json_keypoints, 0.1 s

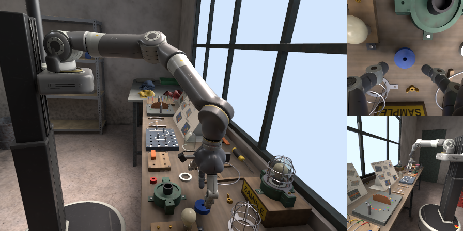R 485 -536 72, 0 2 -100, 29 96 2, 67, tips 0 -46 175, 30 123 159, 0 44 178, -30 124 157. Base. Camera 149 -1012 531, 37 87 -32, 93 -37 6
{"arm": {"points": [484.5, -537.9, 191.6, 472.4, -577.5, 70.9, 497.3, -494.1, 72.4], "thumb": [0.0, -46.1, 175.5], "index": [30.3, 123.0, 158.6], "middle": [0.0, 44.2, 177.9], "ring": [-30.3, 124.1, 157.1]}, "base": [0.0, 0.0, 0.000]}

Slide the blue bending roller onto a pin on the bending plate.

{"arm": {"points": [484.4, -538.3, 173.2, 472.2, -578.2, 52.5, 497.2, -494.1, 54.0], "thumb": [0.0, -46.6, 175.3], "index": [30.3, 125.0, 156.9], "middle": [0.0, 44.8, 177.7], "ring": [-30.3, 124.4, 156.9]}}
